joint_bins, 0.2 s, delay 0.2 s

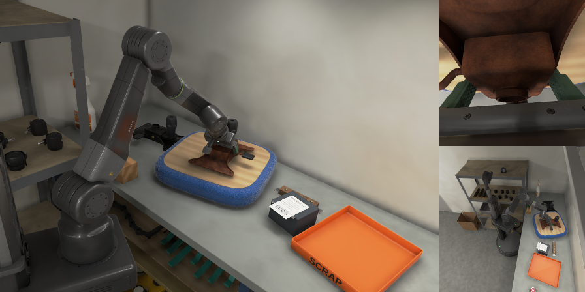R joints -25 39 86 23 21 -31, 632 239 1034, 47 37 -80, -62 79 0, 94. Torso joints 533. Base. Camera -21 -822 1711, 45 76 -47, 88 -46 9

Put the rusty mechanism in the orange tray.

146 129 125 140 134 110 195 128 128 128 128
